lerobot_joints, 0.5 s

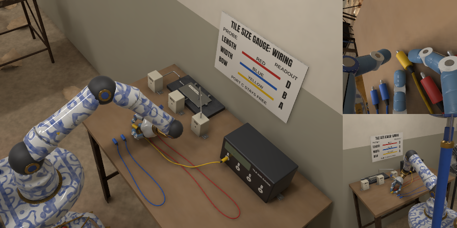R joints 3 55 -22 88 -120 -90 -154, 513 48 22, -18 81 -56, 11 -54 -83, 28, tips 0 -22 147, 19 11 146, -19 11 146. Torso joints 497. Base. Camera 25 -820 1166, 42 53 -73, 80 -61 1
{"j1.pos": 2.7, "j2.pos": 55.2, "j3.pos": -21.7, "j4.pos": 88.3, "j5.pos": -119.6, "j6.pos": -90.1, "j7.pos": -153.6, "grip.pos": 20, "thumb_x.pos": 0.0, "thumb_y.pos": -22.5, "thumb_z.pos": 146.7, "index_x.pos": 18.9, "index_y.pos": 10.7, "index_z.pos": 146.2, "middle_x.pos": -19.3, "middle_y.pos": 11.1, "middle_z.pos": 146.4, "t1.pos": 497.4, "forward.pos": 0.0, "left.pos": 0.0, "turn_left.pos": 0.0}

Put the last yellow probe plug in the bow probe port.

{"j1.pos": 2.5, "j2.pos": 55.2, "j3.pos": -21.6, "j4.pos": 88.6, "j5.pos": -119.5, "j6.pos": -89.6, "j7.pos": -153.6, "grip.pos": 18, "thumb_x.pos": 0.0, "thumb_y.pos": -19.5, "thumb_z.pos": 146.7, "index_x.pos": 16.9, "index_y.pos": 10.4, "index_z.pos": 147.2, "middle_x.pos": -17.2, "middle_y.pos": 9.9, "middle_z.pos": 147.2, "t1.pos": 497.4, "forward.pos": 0.2, "left.pos": 0.0, "turn_left.pos": 0.0}
